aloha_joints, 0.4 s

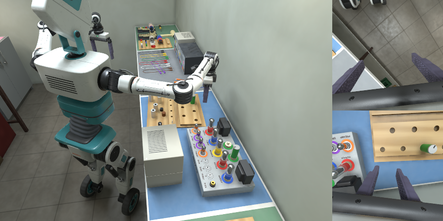R joints 60 88 -52 82 88 -98 71, 371 -603 186, 0 0 -100, 98 22 0, 46. L joints 113 36 -98 92 -71 95 -125, 479 177 283, 0 0 -100, 0 100 0, 128. Torso joints 362. Base. Camera -626 -763 916, 71 29 -64, 38 -93 -1
[1.979, 0.634, -1.717, 1.597, -1.243, 1.661, -2.187, 1.00, 1.045, 1.540, -0.905, 1.437, 1.539, -1.707, 1.238, 0.36, 0.362, 0.000, 0.000, 0.000]

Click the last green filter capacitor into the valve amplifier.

[1.978, 0.635, -1.718, 1.597, -1.242, 1.660, -2.188, 1.00, 1.169, 1.266, -0.940, 1.361, 1.403, -1.780, 1.492, 0.36, 0.362, 0.000, 0.000, 0.000]
